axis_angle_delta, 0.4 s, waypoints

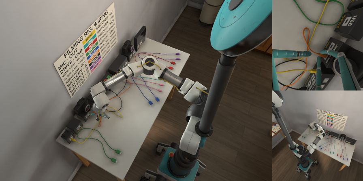R 691 68 45, 34 -3 -94, 94 -7 34, 29, tips 0 -29 167, 13 9 201, -12 12 200. Base. Camera 146 500 1367, 25 -47 -85, -88 -47 0

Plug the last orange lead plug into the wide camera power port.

position: 0.0 0.0 0.0; rotation: -0.52 -0.85 0.08 0.1; gripper: 2.2; thumb: 0.0 0.0 0.0; index: -1.3 -0.2 0.1; middle: 0.3 -0.2 0.0
base: 0.0 0.0 0.0
